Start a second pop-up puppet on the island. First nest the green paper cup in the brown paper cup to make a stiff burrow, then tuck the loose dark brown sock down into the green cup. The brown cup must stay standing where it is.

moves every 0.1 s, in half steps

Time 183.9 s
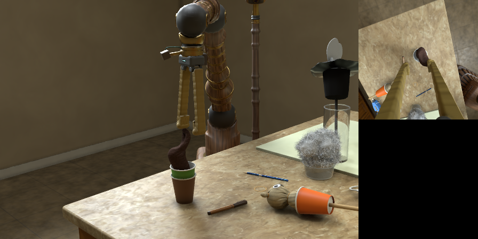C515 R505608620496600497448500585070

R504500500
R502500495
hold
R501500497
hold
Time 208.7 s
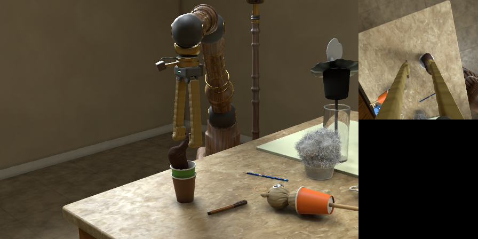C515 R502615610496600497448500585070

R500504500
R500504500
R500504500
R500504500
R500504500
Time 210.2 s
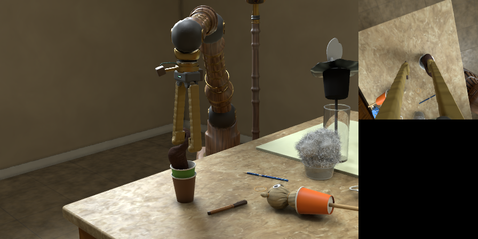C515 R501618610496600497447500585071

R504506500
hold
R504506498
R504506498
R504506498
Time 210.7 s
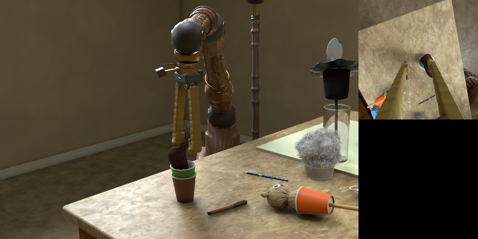C515 R501619610495600498447499585071

R505506497
R505508497
R505510497
R505510497
R505510497
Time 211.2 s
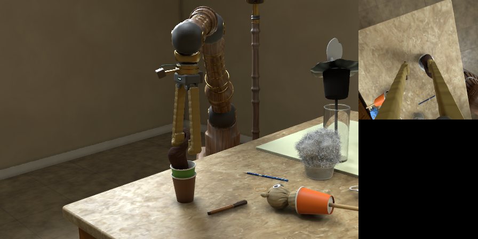C515 R501620611495600498447499585072

R505512497
R507514496
R507514496
R507516496
R507518496
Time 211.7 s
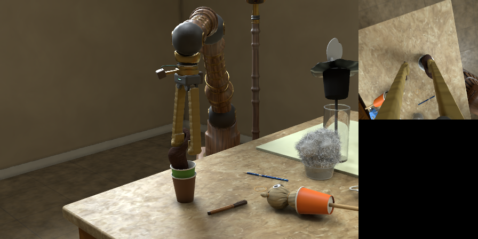C515 R500620611494600499447498585072

R507518496
R507520496
R509522495
R500500500500500500500
hold
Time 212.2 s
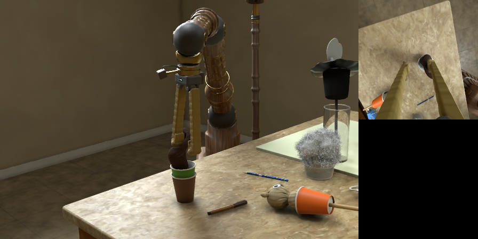C515 R500620611493600501446496584071

hold
hold
hold
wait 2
R502502499
hold
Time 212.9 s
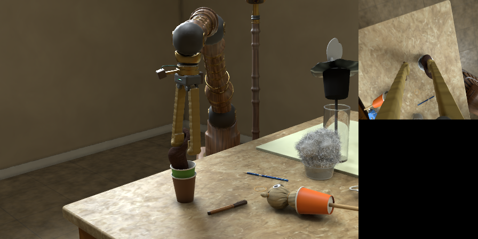C515 R500620611494600500447497584071

R502504499
R502506499
R502506499
hold
R502508499
hold
R502510499
hold
R503512496
hold
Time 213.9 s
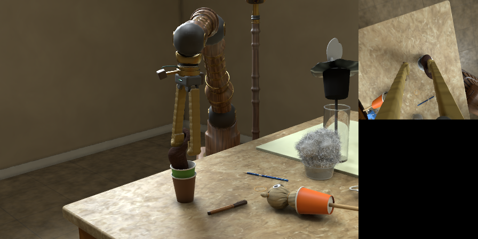C515 R500621611493600500447496585071

R501514497
hold
R503516496
R503516496
R503518496
hold
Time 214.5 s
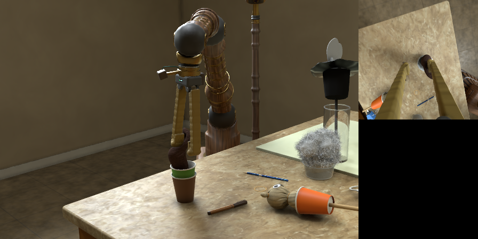C515 R500621611492600501447495585071

R503520496
hold
R503522496
hold
R502522495
R502524495
hold
R500500500500500500500
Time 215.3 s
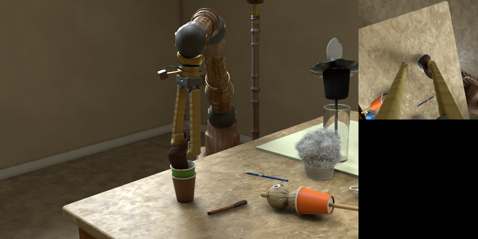C515 R500621611491600502447494585072

hold
hold
hold
hold
hold
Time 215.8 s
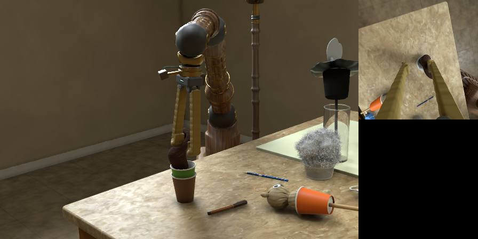C515 R500621611491600502447493585070

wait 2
R502504499
hold
R500506500
hold
R501508497
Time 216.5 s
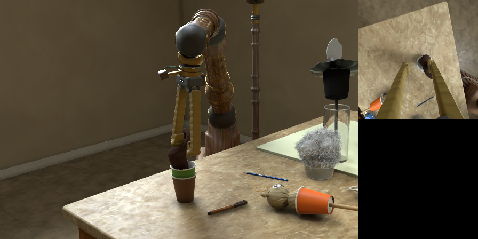C515 R500621611491600502447493585071

R501508497
R502510499
hold
R501512497
hold
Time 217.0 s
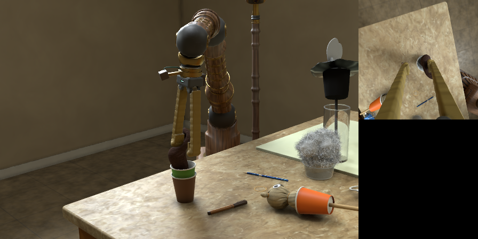C515 R500621611490599503447492585071

R501512497
R501514497
R501516497
R501516497
hold
R501518497
hold
R500520496
hold
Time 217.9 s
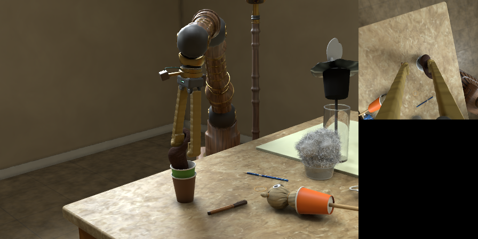C515 R500621612490599504448491585072

R502522495
hold
R500524496
hold
R502526495
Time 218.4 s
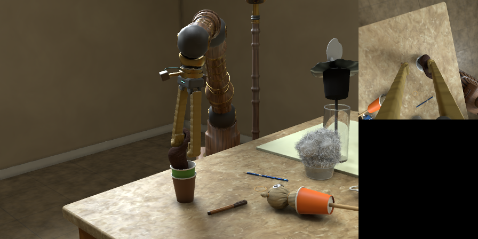C515 R500622612489599504448491585072

hold
R500500500500500500500
hold
hold
hold
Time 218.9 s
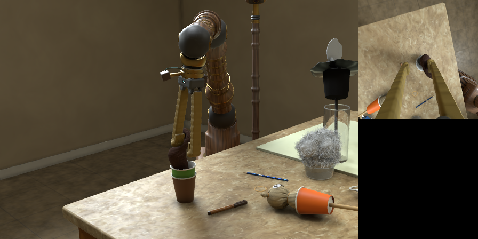C515 R500621612488599505448489585070

hold
hold
R500492500
R500484500
R500486500
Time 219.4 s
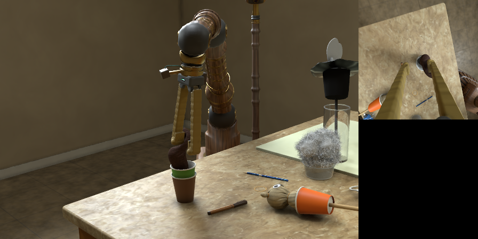C515 R500620612489599505448490585070

hold
hold
hold
R499480498496500497500
R499460498495500496500
R500442500493500495500
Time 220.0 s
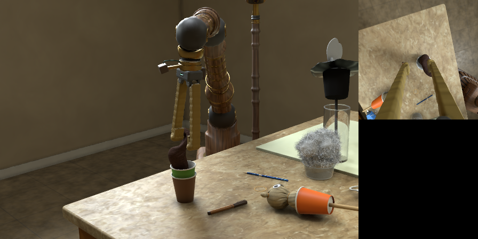C515 R500615612491600503448493585070

R500440500492500493495
R500444509493494495500
R501464520494486497500
R502480526496480500500
R500490530495478503500
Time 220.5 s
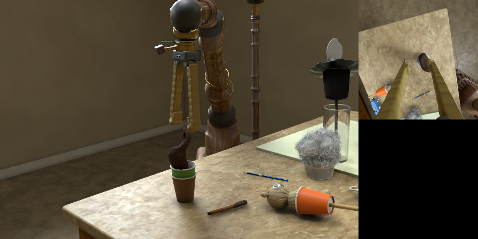C515 R500603615494600496440500580068

R500498530496478502500
R499498532497478504500
R499500532497478504500
R501496531497478504500
R500498530497480504500
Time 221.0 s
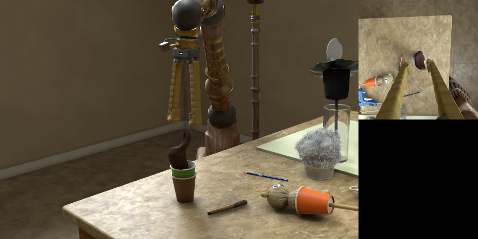C515 R500603623493599491425500566065

R500500527496480502500
R500498522496484502500
R500498518499490503500
R500498509501494502500
R501500502500498500500
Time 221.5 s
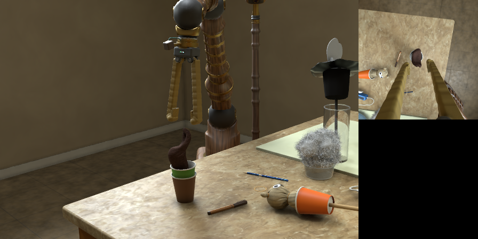C515 R500603629492599489417500556065

hold
R500498500
hold
hold
R500500500499506498490
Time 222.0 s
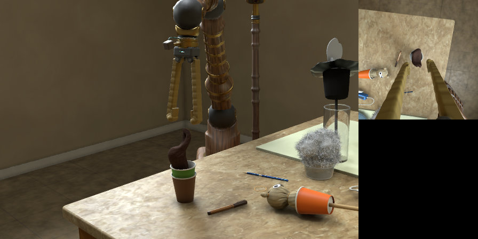C515 R500603629492599488417500556065

R501500502497512499500
R501500502497516499500
R503498501497518499500
R502498499496518497500
R500498500496518497500
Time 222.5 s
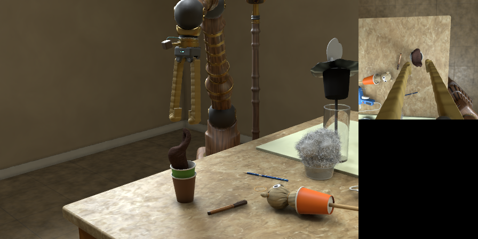C515 R500603629492599487426503567055

R501500502497518499500
R503498501496518500500
R503498501496518500500
R500500500496518497500
R500500500496518497500
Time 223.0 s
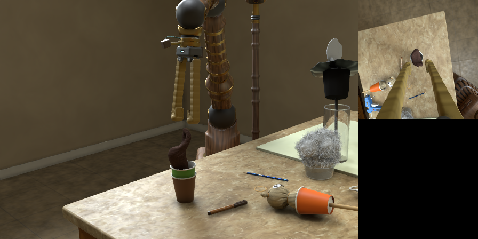C515 R501603629491598485438506579055

R501498502497518499500
R503498501497518499500
R503500501497520499500
R501500502497518499500
R500500500495518498500
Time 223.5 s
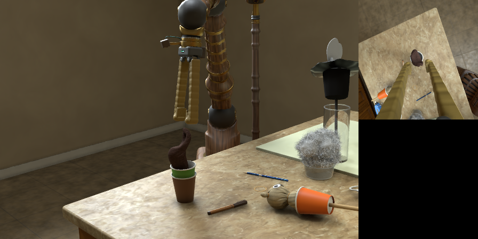C515 R501603629489598484452509587055

R502498499495518498500
R503498501497518499500
R501498502497518499500
R501498502496518497500
R503498501496518497500
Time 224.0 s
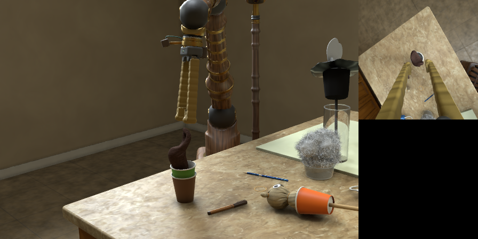C515 R501603629488598482467513594055

R503500501497518499500
R502498499497518499500
R500498500496518500500
R500500500496518500500
R501498502496518497500
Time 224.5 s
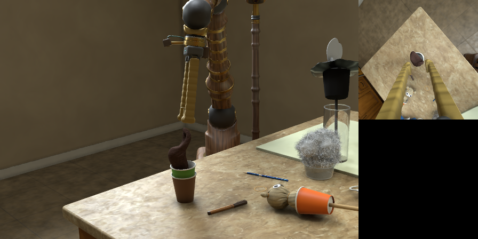C515 R502603629485597481486517598055

R501500502496518497500
R501500502497518499500
R503500501497518499500
R502500499497518499500
R500498500496518497500
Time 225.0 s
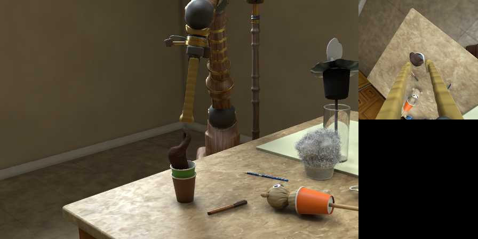C515 R502603629484597481503520598055

R501500502496518497500
R501498502497518499500
R501500502497518499500
R500500500496518500500
R502498499496518500500
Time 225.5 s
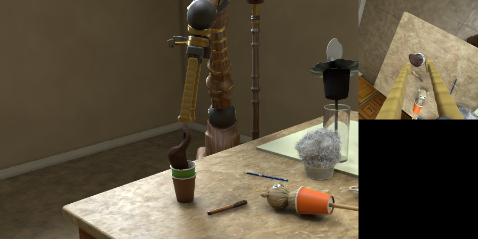C515 R502603630482596481520523595055

R503498501496518497500
R501498502496518497500
R501498502497518499500
R503498501497518499500
R502500499496518497500
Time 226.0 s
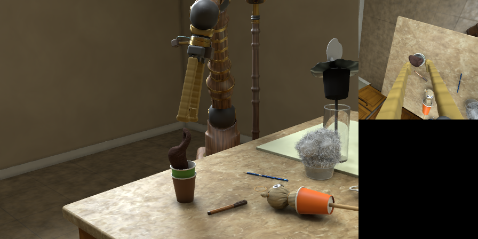C515 R503603630480596481536525590055

R502500499496518497500
R501500502497518499500
R501498502496518500500
R501498502496518500500
R501498502497518499500
